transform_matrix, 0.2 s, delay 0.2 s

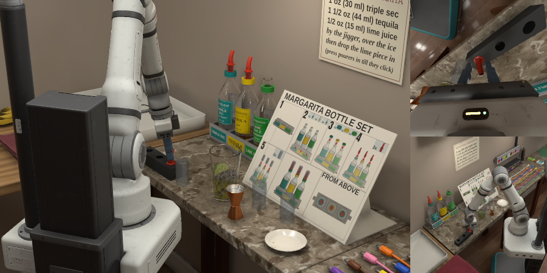R 457 31 76, 6 -15 -99, 92 39 0, 32. Base. Camera -1195 -640 865, 88 30 -38, 32 -95 0
matrix: -0.381 0.922 0.062 0.457 0.909 0.386 -0.155 0.031 -0.167 -0.003 -0.986 0.076; gripper: 0.032
base: 0.000 0.000 0.000

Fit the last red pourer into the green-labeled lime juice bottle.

matrix: -0.381 0.922 0.064 0.457 0.909 0.387 -0.154 0.031 -0.167 0.000 -0.986 0.060
